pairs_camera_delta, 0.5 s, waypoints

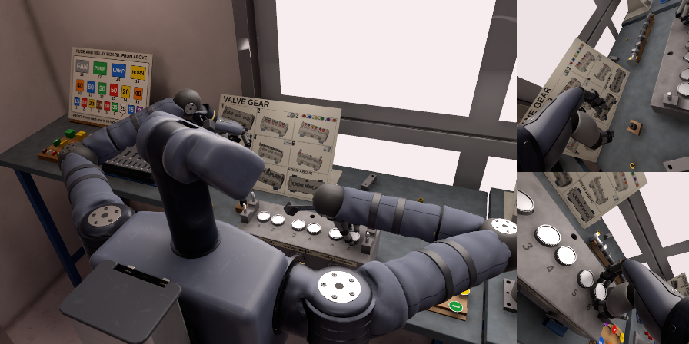R 233 157 1053, 35 80 48, 29 -58 76, 28, tips 15 25 124, 24 68 125, 6 69 125, -10 42 56, -22 42 51. L -69 -47 1236, 8 81 58, -90 31 -31, 40, tips 14 -19 124, 24 -75 125, 6 -74 125, -10 -40 66, -21 -39 60. Base. Camera 874, -8 -81 -58

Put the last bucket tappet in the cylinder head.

R: position x=-1 y=-22 z=-17 rotation rx=-0.1 ry=+0.0 rz=+0.0 grip=+4 thumb thumb_x=+0 thumb_y=-2 thumb_z=-1 index index_x=+0 index_y=+2 index_z=+0 middle middle_x=+0 middle_y=+2 middle_z=+0 ring ring_x=+0 ring_y=+0 ring_z=+0 little little_x=+1 little_y=+0 little_z=+0 | L: position x=+0 y=+0 z=+0 grip=+1 thumb thumb_x=+0 thumb_y=+0 thumb_z=+0 index index_x=+0 index_y=+0 index_z=+0 middle middle_x=+0 middle_y=+0 middle_z=+0 ring ring_x=+0 ring_y=+0 ring_z=+0 little little_x=+0 little_y=+0 little_z=+0
